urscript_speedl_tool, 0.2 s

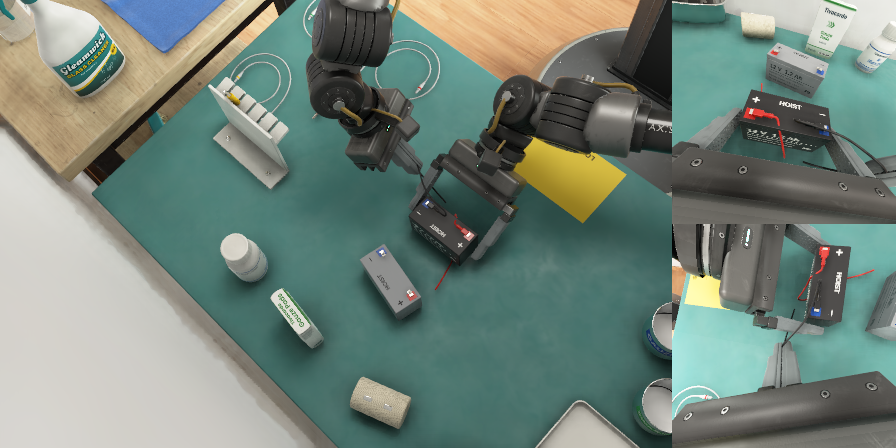R -32 954 452, 43 88 -19, -40 0 -92, 0. L 15 981 360, -57 56 -60, -73 1 69, 110. Camera 1831, -14 92 35, 99 15 0

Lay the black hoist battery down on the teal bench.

speedl(in_tool([-0.001, 0.001, 0.002, 0.00, 0.00, 0.00]), a=5) # right
rq_move(255) # right
speedl(in_tool([0.000, 0.001, -0.006, 0.00, 0.00, 0.00]), a=5) # left
rq_move(0) # left
